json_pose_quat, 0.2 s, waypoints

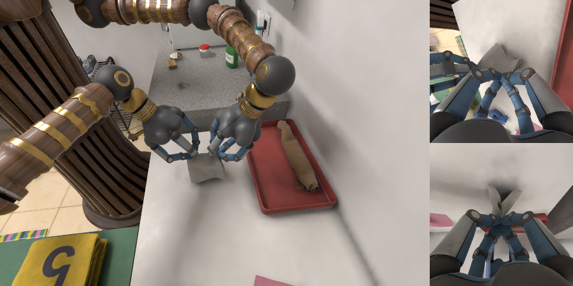R 611 -100 947, 50 15 -86, 38 85 36, 2, tips 0 -13 174, 11 1 173, -1 8 172, -10 -2 172. L 690 -77 948, -44 -13 -89, 39 86 -32, 2, tips 0 10 174, 11 2 175, 0 -11 174, -12 3 174. Base. Camera 834 -444 1419, -26 62 -74, 94 33 -5
{"right": {"position": [0.611, -0.100, 0.947], "rotation": [0.232, 0.237, 0.934, 0.137], "gripper": 0.002, "thumb": [0.000, -0.013, 0.174], "index": [0.011, 0.001, 0.173], "middle": [-0.001, 0.008, 0.172], "ring": [-0.010, -0.002, 0.172]}, "left": {"position": [0.690, -0.077, 0.948], "rotation": [0.202, -0.234, -0.944, 0.120], "gripper": 0.002, "thumb": [0.000, 0.010, 0.174], "index": [0.011, 0.002, 0.175], "middle": [0.000, -0.011, 0.174], "ring": [-0.012, 0.003, 0.174]}, "base": [0.000, 0.000, 0.000]}

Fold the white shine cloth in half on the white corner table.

{"right": {"gripper": 0.000, "thumb": [0.000, -0.001, 0.168], "index": [-0.007, 0.000, 0.162], "middle": [0.000, -0.007, 0.162], "ring": [0.006, 0.000, 0.162]}, "left": {"gripper": 0.000, "thumb": [0.000, 0.001, 0.168], "index": [-0.009, 0.000, 0.161], "middle": [0.000, 0.008, 0.162], "ring": [0.008, 0.000, 0.161]}}
